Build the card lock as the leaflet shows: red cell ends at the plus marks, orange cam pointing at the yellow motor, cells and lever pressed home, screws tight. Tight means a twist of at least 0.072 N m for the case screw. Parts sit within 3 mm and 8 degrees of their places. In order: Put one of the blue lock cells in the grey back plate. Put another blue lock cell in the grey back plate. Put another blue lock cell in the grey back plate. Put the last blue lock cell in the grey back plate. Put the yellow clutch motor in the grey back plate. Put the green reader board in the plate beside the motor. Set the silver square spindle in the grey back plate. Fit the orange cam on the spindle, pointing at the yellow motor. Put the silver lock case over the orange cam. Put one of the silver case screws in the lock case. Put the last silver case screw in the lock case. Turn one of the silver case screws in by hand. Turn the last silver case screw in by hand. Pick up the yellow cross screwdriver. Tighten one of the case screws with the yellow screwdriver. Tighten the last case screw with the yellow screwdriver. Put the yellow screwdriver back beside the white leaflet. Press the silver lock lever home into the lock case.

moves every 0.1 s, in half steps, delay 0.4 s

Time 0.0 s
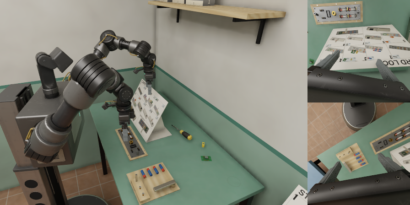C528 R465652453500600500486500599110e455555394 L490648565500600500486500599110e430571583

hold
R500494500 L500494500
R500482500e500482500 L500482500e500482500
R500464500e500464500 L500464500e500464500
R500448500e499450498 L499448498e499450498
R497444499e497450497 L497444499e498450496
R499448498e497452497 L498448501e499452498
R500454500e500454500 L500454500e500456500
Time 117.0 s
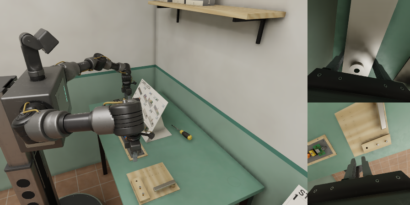C528 R476685444500600500527500404018e478589389 L442714653500600500545500411080e397617620

L498372496500490500500
L500370494500478500500
L502372488500466500500e484430498
L505372481500454500500e488422492
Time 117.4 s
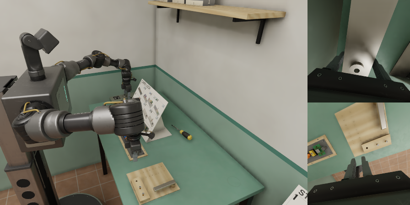C528 R476685444500600500527500404018e478589389 L442703653500600500545500411080e395612621

L506372472500446500500e490414487
L507378454500444500500e489412483
L508388436500442500500e487410479
L510408416498440501500e485424480
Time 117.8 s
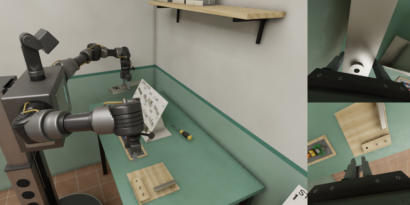C528 R476685444500600500527500404018e478589389 L442679652500600500560500420080e391600622

L511434398498440501500e486440482
L514462384498440501500e491454484
L517480374498440501500e501470487
L518492371498442501500e513472484
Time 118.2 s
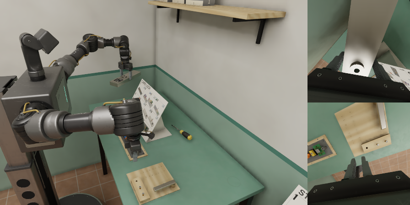C528 R476685444500600500527500404018e478589389 L443656642501600500586500450080e388583620

L520496370498444501500e521478483
L518498371498444501500e530480479
L518498371498446501500e538486478
L519498369500454500500e547486472
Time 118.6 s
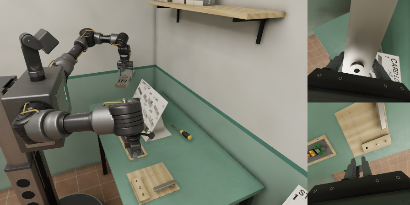C528 R476685444500600500527500404018e478589389 L446650620500600500599500490080e386573617

L520498370500464500500e553484467
L518498371498478501500e557482459
L517496369497490499500e561480453
L517498369e565482447
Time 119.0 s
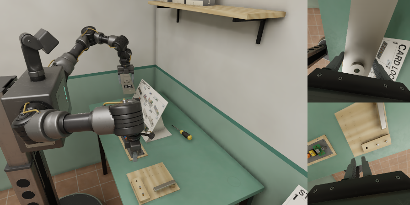C528 R476685444500600500527500404018e478589389 L450649595500600500596500528080e391569613

L517498369e570482438
L517500369e570484430
L519498369e571484421
L517504369e570490419
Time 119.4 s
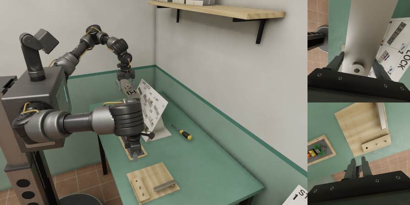C528 R476685444500600500527500404018e478589389 L454649570501600501591499541080e402566605

L518512371e570498414
L515534381e571516416
L513560397e572534422
L511586417e570554434
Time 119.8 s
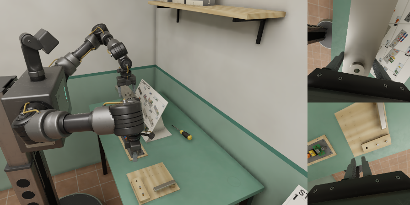C528 R476685444500600500527500404018e478589389 L457650546501600501591499541080e416562592

L508606442e566580455
L504618464e556594474
L501620482498500501500e545594483
L500608494e532580489
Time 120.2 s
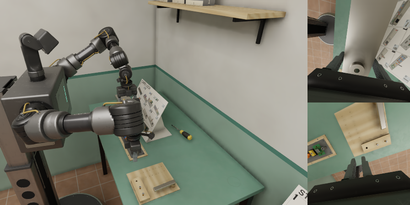C528 R476685444500600501527501404018e478589389 L460658523501600501591499541080e430565575

L497590499
L498562501
L498534501
L498514501
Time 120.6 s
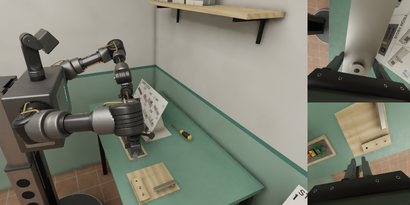C528 R476685444500600501527501404018e478589389 L461681517500600500591500541080e441581568

hold
hold
L500498500
hold
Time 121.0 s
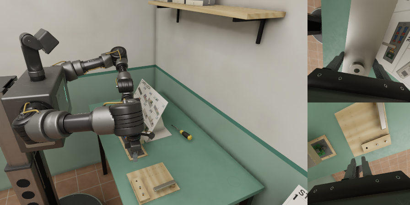C528 R476685444500600501527501404018e478589389 L461693517500600500591500541080e445592567

hold
L497498499
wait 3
L500502500
L501506502
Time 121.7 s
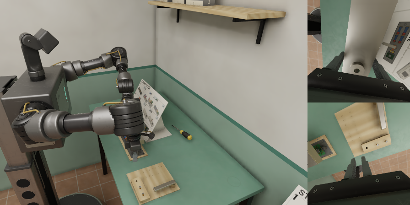C528 R476685444500600501527501404018e478589389 L461693517500600500591500541080e445593567

L501512502
L500514500
L498514501
L500512500
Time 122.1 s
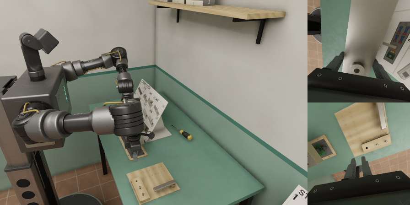C528 R476685444500600501527501404018e478589389 L461694517500600500591500541080e445593567

L500512500
L497512499
L497510499
L500510500
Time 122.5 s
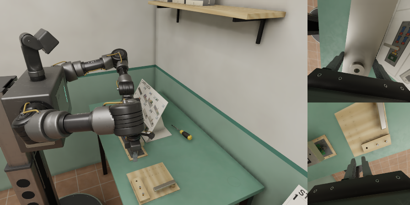C528 R476685444500600501527501404018e478589389 L461697517500600500591500541080e446595567

L500506500
L500502500
hold
hold
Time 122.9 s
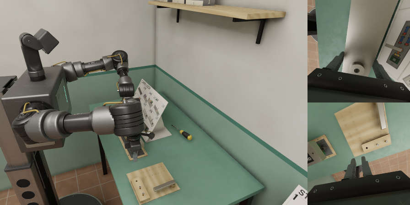C528 R476685444500600501527501404018e478589389 L461700517500600500591500541080e446598567

L497502499
L497508499
L500518500
L500526500
L500530500
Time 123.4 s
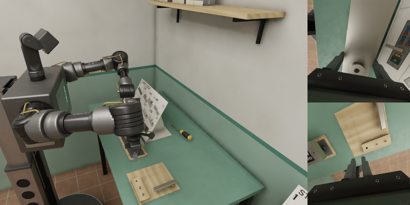C528 R476685444500600501527501404018e478589389 L461701517500600500591500541080e446599567

L500532500
L500530500e503522492
L497528499e503518492
L498518501e502510495
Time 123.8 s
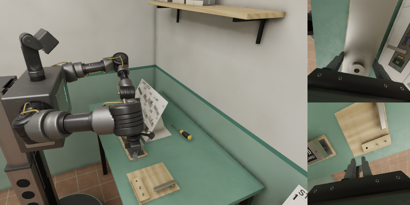C528 R476685444500600501527501404018e478589389 L461704517500600500591500541080e447602566

L500510500
hold
hold
hold
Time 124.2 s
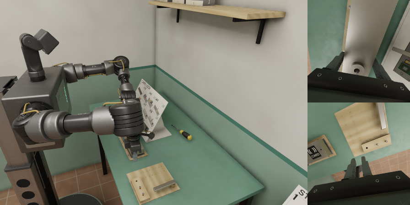C528 R476685444500600501527501404018e478589389 L461711517500600500591500541080e447607565

L500500500500500500516
hold
hold
hold
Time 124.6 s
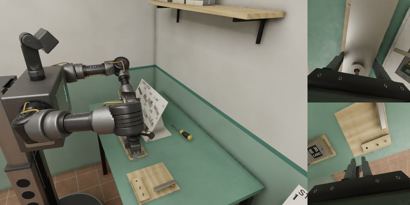C528 R476685444500600501527501404018e478589389 L461713517500600500591500541080e448607565

hold
hold
R504500488 L497488499
R509500470500502500503 L498468501
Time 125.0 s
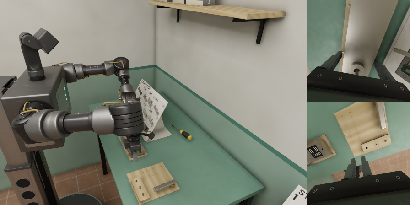C528 R476685444500600501527501404018e478589389 L461713517500600500591500541096e448608565

R521502437500508500500 L497430503500496500500
R528506412500512500500 L494400511500494500500
R528528410500512500500 L479392533500492500500e469416541
R521550431500510500500 L464402558500490500500e454418562
R514566460497508499500 L450428588501488502500
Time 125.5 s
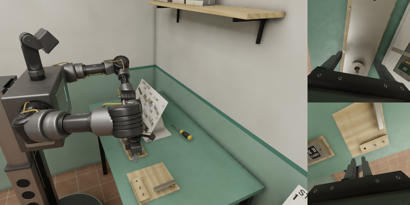C528 R477685440500600500527501404021e478589386 L461709517500600500591500541096e447606566

R508564482497508499500 L439454608501488502500
R502548495 L432480617501488502500
R502524499 L430492618500488500500
R500508500 L429498616500488500500e401502606
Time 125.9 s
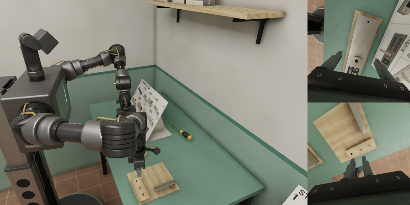C528 R482692424500600501519501402021e474594371 L456689525501600500589499546096e442590574

L432500613501488502500e397504597
R498500501 L442500596501490502500e407508578
R500500500 L455500575e422508558
L472500546500496500500
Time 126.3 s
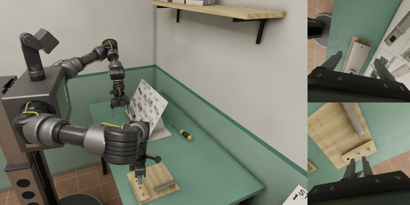C528 R483700423500600500516500401021e475600371 L443685547501600500584500554096e426586595

R501502497 L486500523
L495500509
hold
L500500500
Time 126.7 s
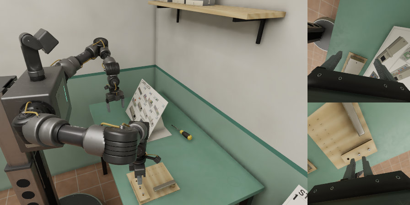C528 R483700423500600500516500401021e475601371 L433685565500600500581500558096e408587611

hold
hold
R500506500
R502516499
R502532499e504518505
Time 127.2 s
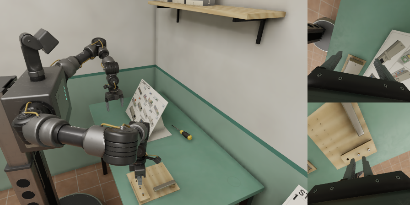C528 R483700423500600500516500401021e475601371 L432685567500600500581500559096e404588614

R500542500e506522508
R500540500
R501528502
R500516500
